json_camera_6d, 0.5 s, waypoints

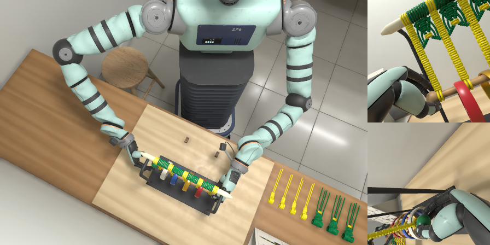R -114 152 959, 93 29 -23, -13 84 53, 19, tips 13 23 104, 18 54 105, 4 56 105. L 110 251 925, -54 62 57, 13 -60 79, 17, tips 13 -24 105, 18 -54 105, 3 -54 105. Base. Camera 1895, 0 -30 -95
{"right": {"position": [-0.114, 0.152, 0.959], "rotation": [-0.345, 0.464, -0.816, -0.131, 0.837, 0.531], "gripper": 0.019, "thumb": [0.013, 0.023, 0.104], "index": [0.018, 0.054, 0.105], "middle": [0.004, 0.056, 0.105]}, "left": {"position": [0.110, 0.251, 0.925], "rotation": [-0.832, -0.500, -0.240, 0.134, -0.602, 0.787], "gripper": 0.017, "thumb": [0.013, -0.024, 0.105], "index": [0.018, -0.054, 0.105], "middle": [0.003, -0.054, 0.105]}, "base": [0.000, 0.000, 0.000]}

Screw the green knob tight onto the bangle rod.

{"right": {"position": [-0.114, 0.151, 0.959], "rotation": [-0.345, 0.460, -0.818, -0.128, 0.840, 0.527], "gripper": 0.033, "thumb": [0.012, 0.016, 0.104], "index": [0.018, 0.063, 0.106], "middle": [0.004, 0.062, 0.105]}, "left": {"position": [0.110, 0.251, 0.924], "rotation": [-0.832, -0.500, -0.241, 0.133, -0.602, 0.788], "gripper": 0.003, "thumb": [0.017, -0.042, 0.099], "index": [0.017, -0.043, 0.101], "middle": [0.004, -0.049, 0.103]}, "base": [0.000, 0.000, 0.000]}
